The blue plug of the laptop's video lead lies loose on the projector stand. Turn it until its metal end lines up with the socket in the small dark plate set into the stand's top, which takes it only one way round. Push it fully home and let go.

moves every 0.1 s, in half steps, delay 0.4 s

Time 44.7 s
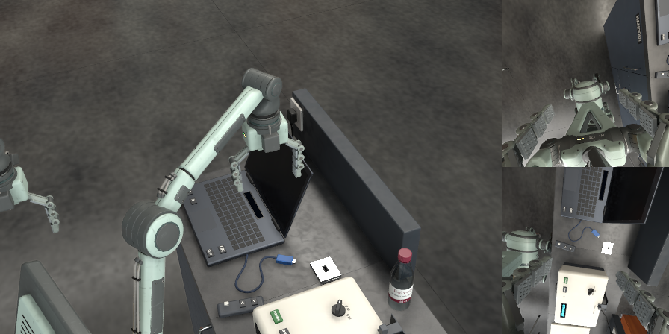C540 R494718500500600500596500528116e444689439 L368723472500600500596500528116e319688408

hold
R497512500500496497500
R492532504498492493460e459498506
R488554506494486488460e434502517
R485568509492480484460e418510524
R486578512494478482500e413518531
R487582513492476481500
R489584511490474480460
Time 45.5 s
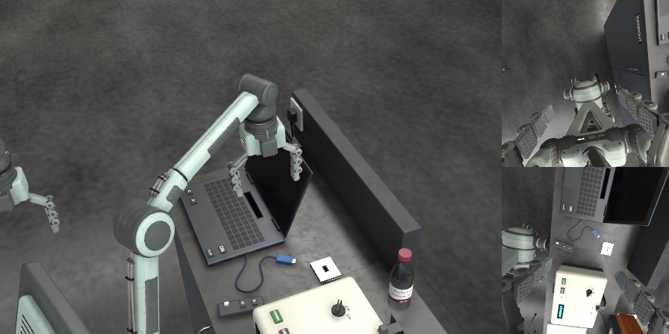C540 R493723501504600499595497532116e440688440 L368723472500600500596500528116e319688407

R489580511489474481460
R490576515488476480460e456518514
R495574516486476482467
R496572515485474483500
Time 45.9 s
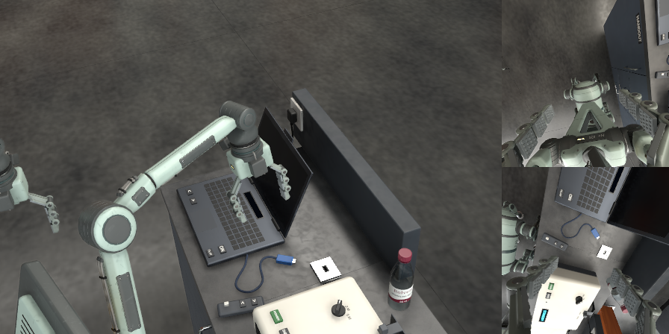C540 R490741503518598495586487549093e423691445 L368723472500600500596500528116e319688407

R498570516485474483500
R501566518485474483500e475524526
R505562519484476485500e482524526
R508556519483476486500e485528529
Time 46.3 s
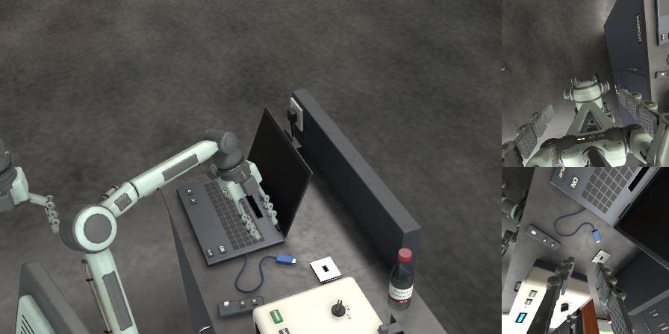C540 R489758506533594490573481566038e412695449 L368723472500600500596500528116e319688408

R510554520483476486500e485530532
R513552523481476488500e491530534
R516548522480476490500e497530533
R518542522482476491500e501530531
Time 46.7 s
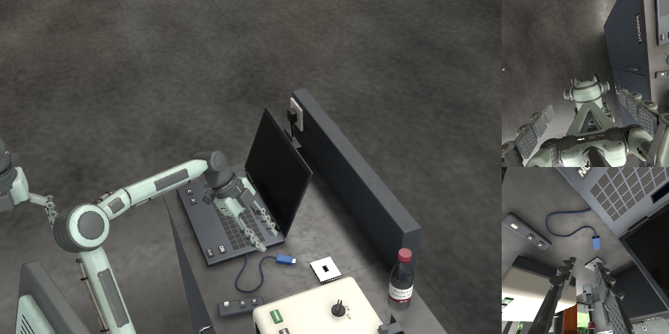C540 R489772510546588486556483581038e406701455 L368723472500600500596500528116e319688407

R518534522483478492500e505524526
R518526516487484495500
R516518512490488497500
R508510509494492498500
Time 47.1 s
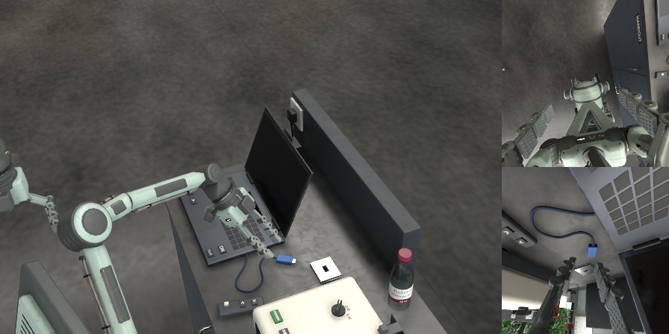C540 R493783515557581484539491592038e405708462 L368723472500600500596500528116e319688407

R502504504
hold
hold
hold
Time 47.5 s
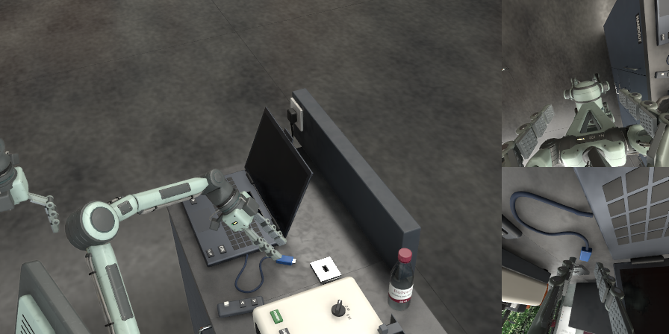C540 R496788519562577483527500596038e406713468 L368723472500600500596500528116e319688407

hold
R500500500
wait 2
R509508495
R516516490499500502500
R513524490
R508526496
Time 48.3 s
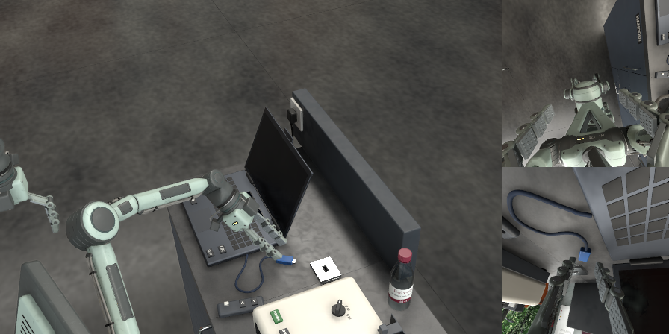C540 R496789519562577483527500596038e406713468 L368723472500600500596500528116e319688408

R504522498
R501516498
R500510500
hold
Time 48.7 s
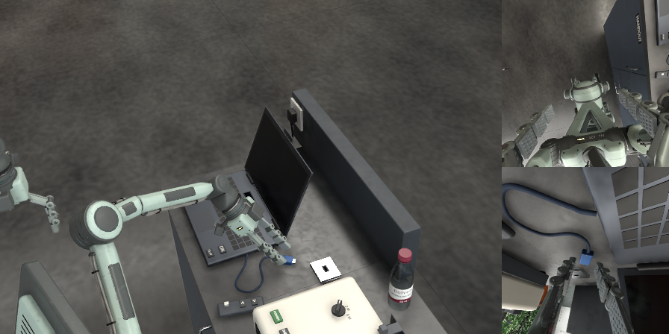C540 R499793517561577483527500596038e408714469 L368723472500600500596500528116e319688408

hold
R500502500500500500462
hold
hold
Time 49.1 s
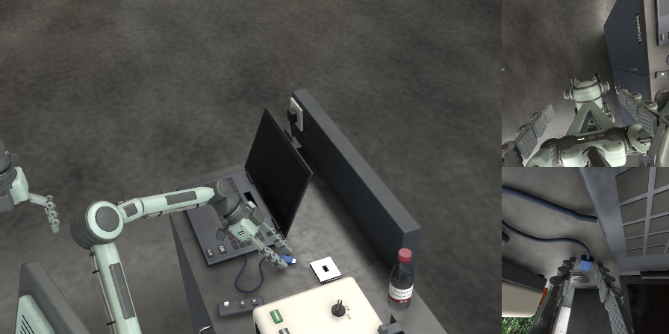C540 R499795517562577483527500596038e408715471 L368723472500600500596500528116e319688407

hold
hold
hold
hold
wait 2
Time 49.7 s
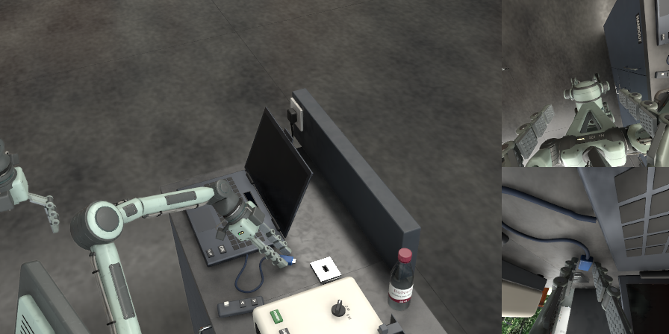C540 R499795517562577483527500596025e407716471 L368723472500600500596500528116e319688408

hold
R498488499504504498500
R498474496510510497500
R496472492519518495500e485488483
R496480489529526492500
R497486488537532491500
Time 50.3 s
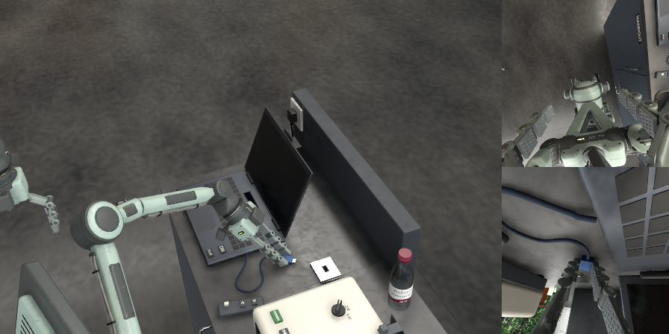C540 R499795517562577483527500596021e407716471 L368723472500600500596500528116e319688408

R498486486540536491500
R501486486540536491500e474498485
R504488485539536492500e488488480
R507490485541534494500e490490484
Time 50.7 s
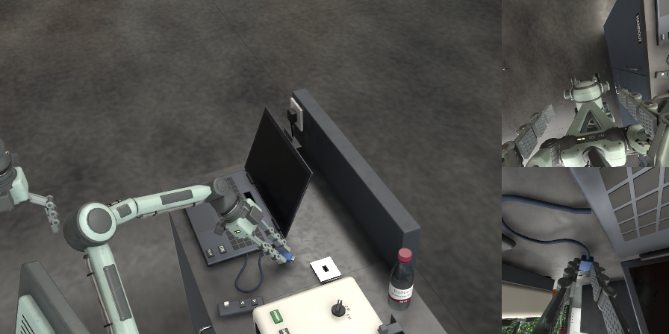C540 R498791515562577486539485591021e404714468 L368723472500600500596500528116e319688408

R511492486542534495500
R513492487542534495500e486500492
R514494485541534496500e496494489
R515494487541534496500e497494490
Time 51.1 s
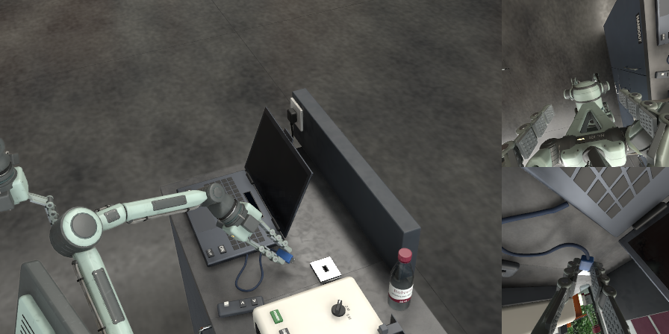C540 R499788512564576492559457568021e399713464 L368723472500600500596500528116e319688408

R517494488542534498500
R519496489542534498500
R520498490541534499500
R523500490543534500500
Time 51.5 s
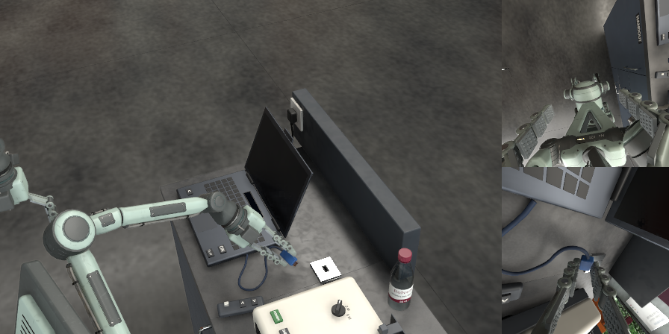C540 R501786509566575499571438534021e396712462 L368723472500600500596500528116e319688408

R523500490544534502500
R523498493544532502500
R525498494542532502500
R526500495543532503500
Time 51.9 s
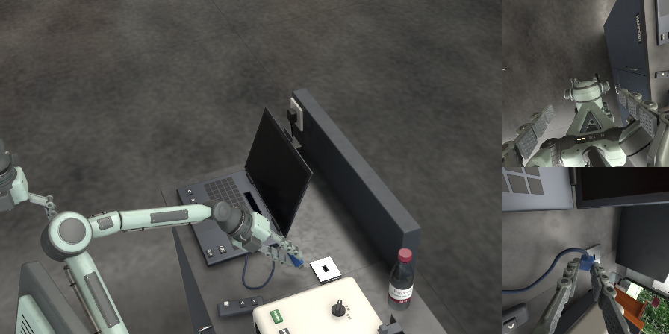C540 R505785507568573506573432494021e395713461 L368723472500600500596500528116e319688408

R525500497545532504500
R525500497545532504500
R526500500543532506500e514500511
R527500501543530506500e512506514
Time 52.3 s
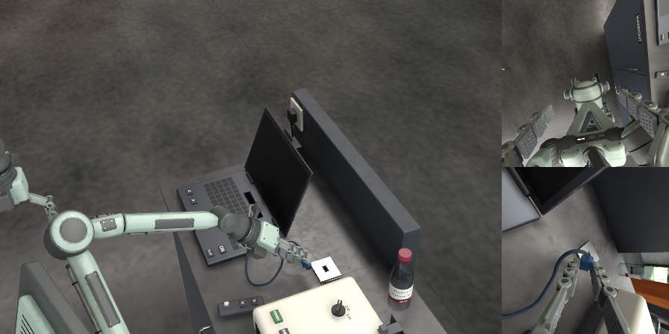C540 R511785505569571513568442454021e396713462 L368723472500600500596500528116e319688408

R526500503543530506500e513506513
R522500504538526507500e518498506
R516498505531520506500e520490500
R513498503523514503500e516492500
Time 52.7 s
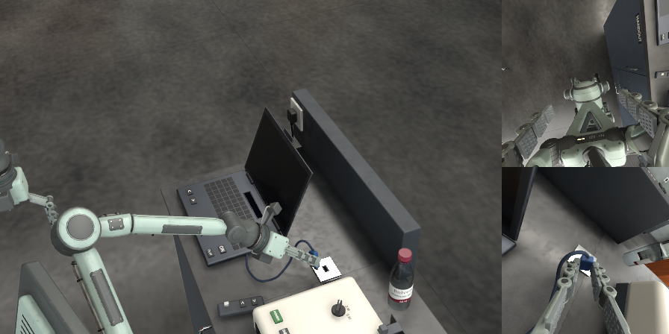C540 R516786504570568520554466423021e399712464 L368723472500600500596500528116e319688408

R509500502516510502500e509496502
Re504500501
R502500501502502501500
R500500500
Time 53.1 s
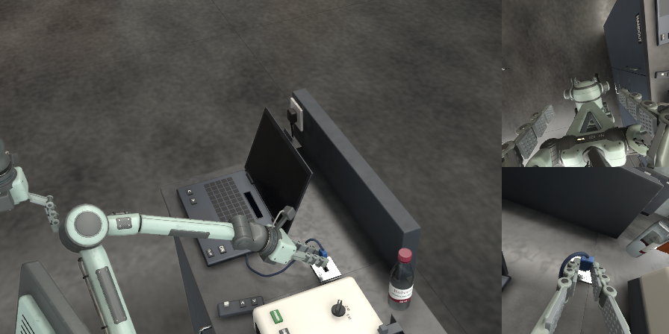C540 R521785505572565525538493408021e403712465 L368723472500600500596500528116e319688408

hold
hold
hold
hold
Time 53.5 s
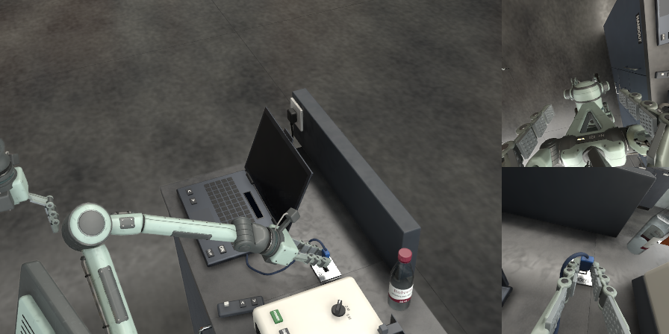C540 R522786505572564526534500406021e404712466 L368723472500600500596500528116e319688408

R500508500503500500500
R500516497
R500518497
R498516499
R500516500
R500520500
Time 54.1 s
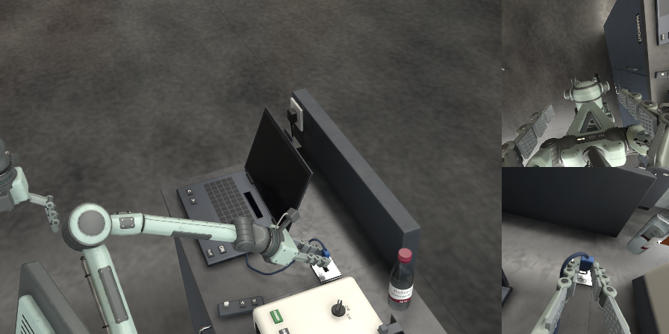C540 R522786505572564527534501406021e405711465 L368723472500600500596500528116e319688408

R501524498
R501532498
R501534498
R500536500
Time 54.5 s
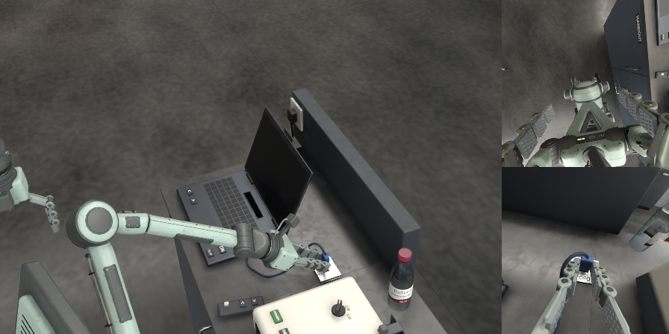C540 R522790505572563527534501406021e408708464 L368723472500600500596500528116e319688408

R500538500
hold
hold
R503526500495500509500
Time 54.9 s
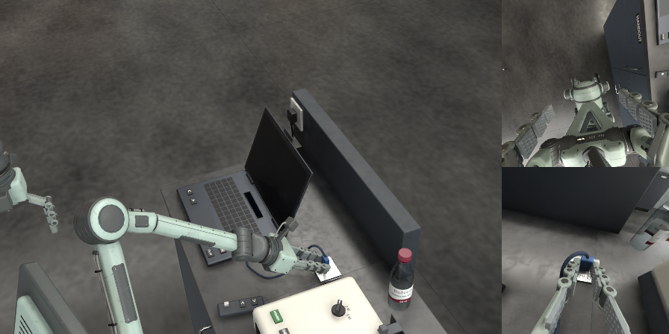C540 R522791505574561528534501406021e416703461 L367723472500600500596500528116e319688408

R503514500
R500504500
R500498500
hold
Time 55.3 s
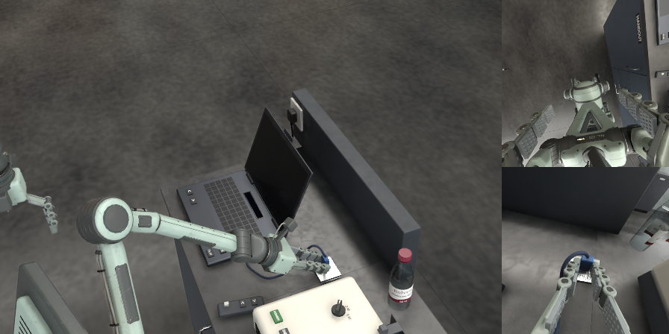C540 R522791505575561528534501406021e418701459 L367723472500600500596500528116e319688408

hold
R498498499500500500510
R498498499500500500509
hold
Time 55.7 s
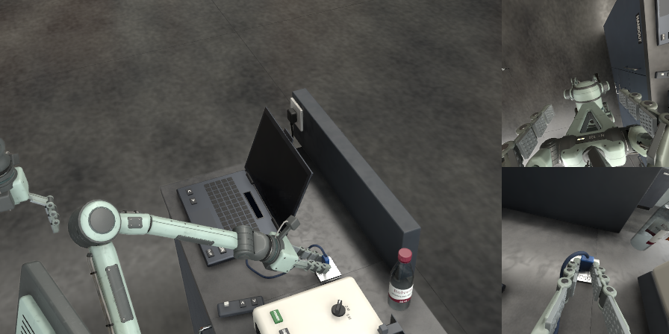C540 R522791505572564527534501406021e409709465 L368723472500600500596500528116e319688408

hold
hold
hold
hold
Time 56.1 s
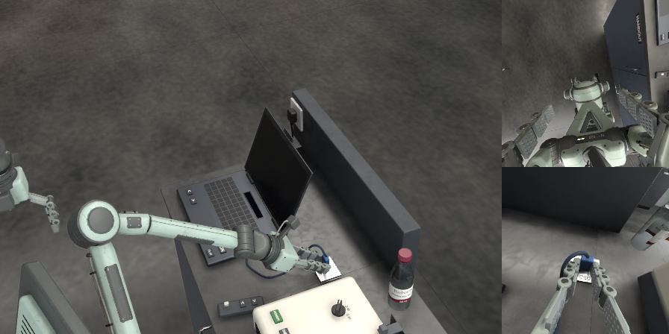C540 R522791505572564527534501406021e408709465 L368723472500600500596500528116e319688408

R490500497
R481500492
R472496483
R471490472
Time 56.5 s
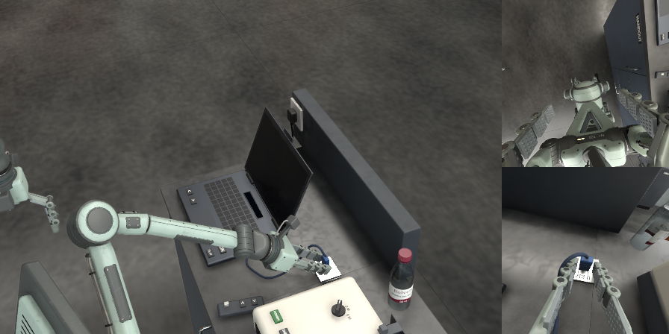C540 R522791505572564527534501406030e408710465 L368723472500600500596500528116e319688408

R479478458
R490466451
R495456458
R495452471500500500525
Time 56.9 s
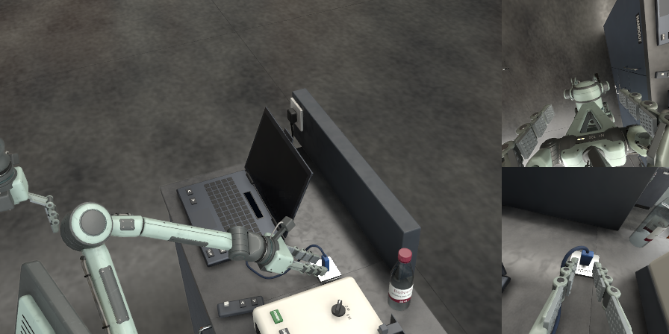C540 R519790503572564527534501406030e404709463 L368723472500600500596500528116e319688408

R494458482
R495466491
R497482498
R500494500
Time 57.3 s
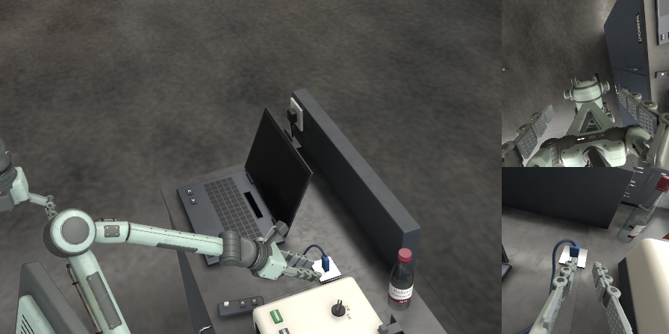C540 R515783494572564527534501406030e398706455 L368723472500600500596500528116e319688408

hold
hold
hold
hold
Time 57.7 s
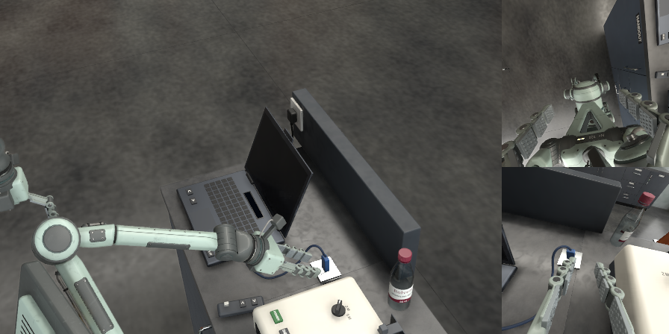C540 R514776491572564527534501406044e392709454 L368723472500600500596500528116e319688408

hold
hold
hold
hold
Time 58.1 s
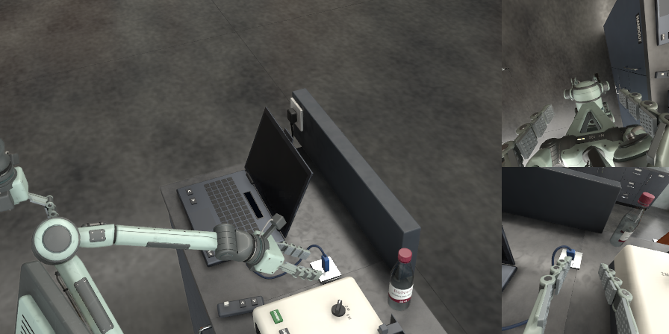C540 R514776491572564527534501406055e392709454 L368723472500600500596500528116e319688408

hold
hold
hold
hold
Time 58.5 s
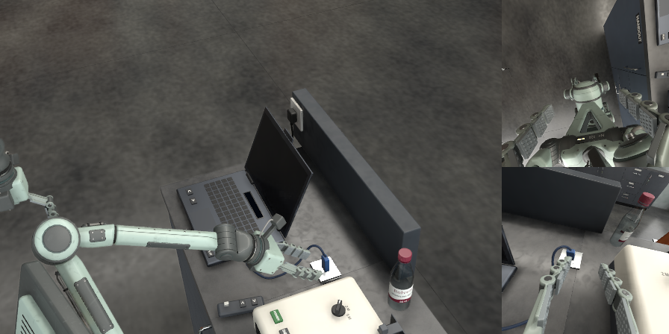C540 R514776491572564527534501406055e392709454 L368723472500600500596500528116e319688408

done
